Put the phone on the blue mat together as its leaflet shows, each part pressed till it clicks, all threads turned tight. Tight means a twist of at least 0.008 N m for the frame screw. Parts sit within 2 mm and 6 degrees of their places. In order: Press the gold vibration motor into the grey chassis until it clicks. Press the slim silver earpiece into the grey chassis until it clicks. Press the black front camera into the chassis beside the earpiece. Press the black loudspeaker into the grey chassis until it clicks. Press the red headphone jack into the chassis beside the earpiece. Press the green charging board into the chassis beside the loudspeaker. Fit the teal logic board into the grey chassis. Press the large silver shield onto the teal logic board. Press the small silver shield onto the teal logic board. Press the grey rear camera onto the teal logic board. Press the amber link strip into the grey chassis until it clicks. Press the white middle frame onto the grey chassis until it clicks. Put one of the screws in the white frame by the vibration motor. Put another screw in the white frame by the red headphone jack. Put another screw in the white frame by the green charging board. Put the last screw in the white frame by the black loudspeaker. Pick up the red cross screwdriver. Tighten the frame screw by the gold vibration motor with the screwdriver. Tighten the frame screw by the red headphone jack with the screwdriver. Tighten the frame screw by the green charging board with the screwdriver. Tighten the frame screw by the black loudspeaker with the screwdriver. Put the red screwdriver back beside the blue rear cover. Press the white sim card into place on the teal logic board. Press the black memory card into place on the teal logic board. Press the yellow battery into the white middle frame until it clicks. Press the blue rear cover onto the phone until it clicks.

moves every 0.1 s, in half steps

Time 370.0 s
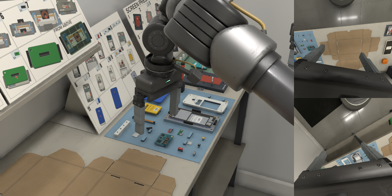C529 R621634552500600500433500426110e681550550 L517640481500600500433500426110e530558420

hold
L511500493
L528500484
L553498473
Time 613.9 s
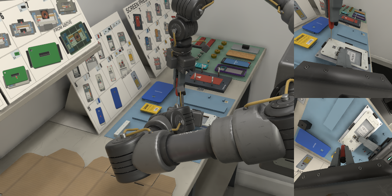C529 R538679599500600500557500418014e585585629 L547695584521542588597500477000e502656468

R499498502500390500500
R499498502500390500500
R499498502500390500500
R500498500500390500500e499484494
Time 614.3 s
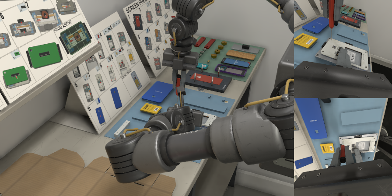C529 R538678599500600500598500481014e585584629 L547695584521542588597500477000e502656468

R499498502500390500500
R499498502500390500500
R499498502500390500500e501486496
R499498502500390500500
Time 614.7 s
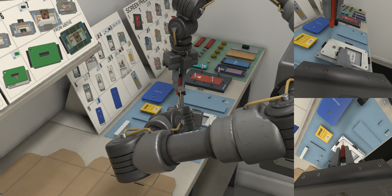C529 R538678599500600500582500557014e585581628 L547695584521542588597500477000e502655468

R500498500500398500500
R498498499500434500500e500506503
hold
R499502502
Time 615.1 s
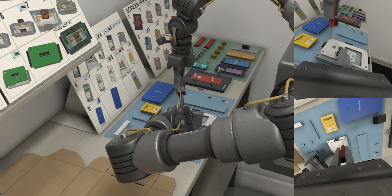C529 R538677598500600500546500589014e585581628 L547695584521542588597500477000e502655468

hold
R499502502500500500500
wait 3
R500500500
hold
R500504500500498500500
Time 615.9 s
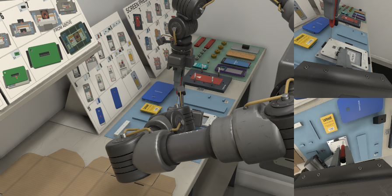C529 R538678598500600500546500589014e585581628 L547695584521542588597500477000e502655468

R500512503500494500500
R500516503500494500500
R499512502
R500506500
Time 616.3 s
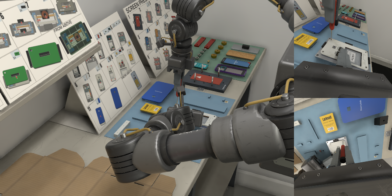C529 R538680599500600500543500590014e584582628 L547695584521542588597500477000e502655468

R500504500
hold
R499504502
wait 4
R500504500
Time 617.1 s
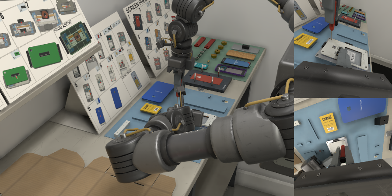C529 R538680599500600500543500590014e584582628 L547695584521542588597500477000e502655468

hold
hold
hold
R500504503
hold
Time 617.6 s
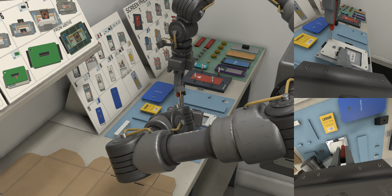C529 R538680599500600500543500590014e584582628 L547695584521542588597500477000e502655468

R499504502498518499500
R499504502498558499500
R499506502500590500500
R499506502500604500500
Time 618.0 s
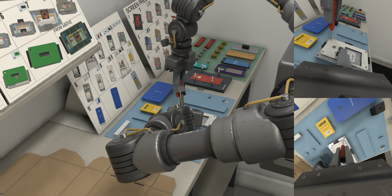C529 R538680599500600500571500570014e585584629 L547695584521542588597500477000e502655468

R499506502500608500500e500510503
R499506502500608500500
R499506502500596500500
R499506502500576500500
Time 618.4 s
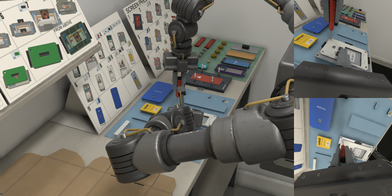C529 R538680598500600500600500504014e585586629 L547695584521542588597500477000e502656468

R499506502499558502500
R499508502500550500500
R499508502500540500500
R499508502500522500500
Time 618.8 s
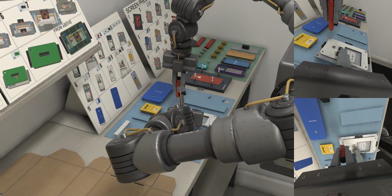C529 R538680599500600501595500468014e585588630 L547695584521542588597500477000e502656468

hold
hold
R499504502498498499500
R499502502498496499500
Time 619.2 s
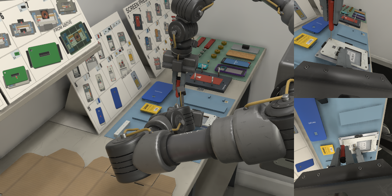C529 R538680599500600500594500467014e585588630 L547695584521542588597500477000e502656468

R499502502500492500500
R500500500500490500500
R500498500
R499496502
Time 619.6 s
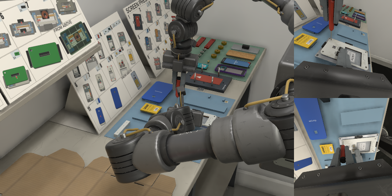C529 R538680599500600500596500472014e585588630 L547695584521542588597500477000e502656468

R499492502
R499492502
R500494500
hold
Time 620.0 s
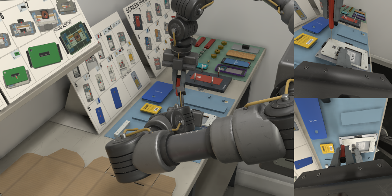C529 R538679599500600500596500472014e585587630 L547695584521542588597500477000e502656468

hold
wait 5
R503494500500488500500e504490501
R507490498500474500500
R515492494500448500500
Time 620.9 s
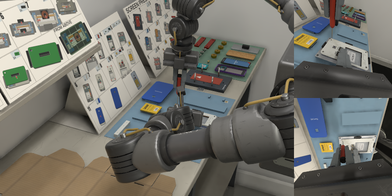C529 R539678598500600500598500480014e586586630 L547695584521542588597500477000e502655468

R523498491500426500500e510486500
R527500489500410500500
R529498487500406500500
R529500487498404499500
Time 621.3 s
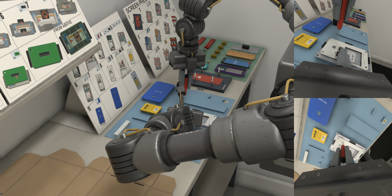C529 R544677596500600500592500539014e588583631 L547695584521542588597500477000e502656468

R529500487498404499500
R529500487500402500500e513488506
R529498487499404502500e512486502
R531500487500402500500e510492503
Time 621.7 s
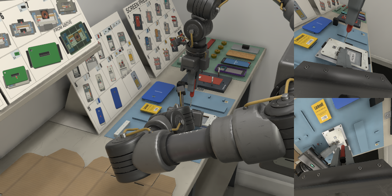C529 R551677593500600500546500589014e591581631 L547695584521542588597500477000e502655468

R529500487500404500500e510494503
R529500487498402499500e509494502
R529498487498404499500e509494502
R530500489500404500500e507496501
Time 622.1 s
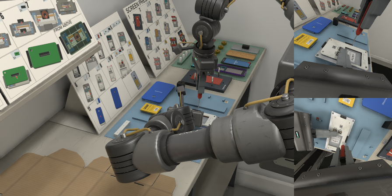C529 R557677590500600500478500598014e592580632 L547695584521542588597500477000e502655468

R530500489500404500500e507498504
R530500489500402500500e506498502
R529500487498402499500e506498502
R529500487498404499500e506500502
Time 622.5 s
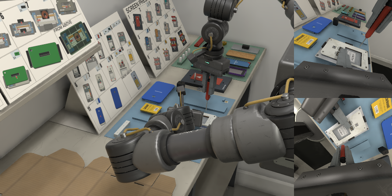C529 R563677588500600500421500561014e594580633 L547695584521542588597500477000e502655468

R529500487500406500500e504500501
R525500489500416500500e503500503
R519500492500430500500e502500501
R514500496500450500500
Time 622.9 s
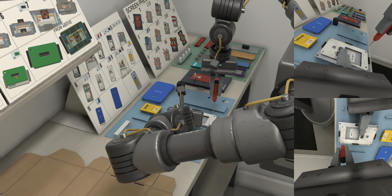C529 R568676585500600500400500505014e595580633 L547695584521542588597500477000e502655468

R511500496500466500500
R505500497498482499500
hold
R499500502500500500500
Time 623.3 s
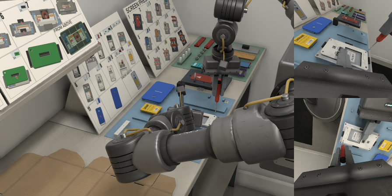C529 R570676585500600500401500489014e595580633 L547695584521542588597500477000e502655468

hold
hold
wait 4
R499512502
R499522502500498500500
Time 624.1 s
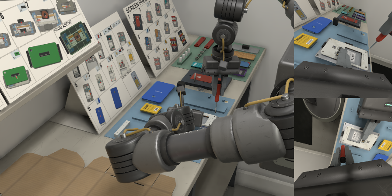C529 R570677585500600500401500489014e595580633 L547695584521542588597500477000e502655468

R499522502
R497512500
R497506500
R499504502500508500500
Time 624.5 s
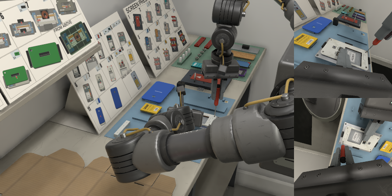C529 R570680585500600500401500488014e593583633 L547695584521542588597500477000e502655468

R499504502500546500500
R499504502500588500500e498496499
R499504502500610500500
R499504502500614500500e500494497
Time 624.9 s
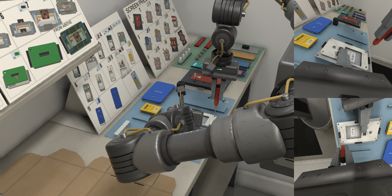C529 R570680585500600500408500538014e593582633 L547695584521542588597500477000e502655468

R499504502500614500500
R499504502500616500500e500494500
R499504502500616500500
R499504502500614500500e497494497
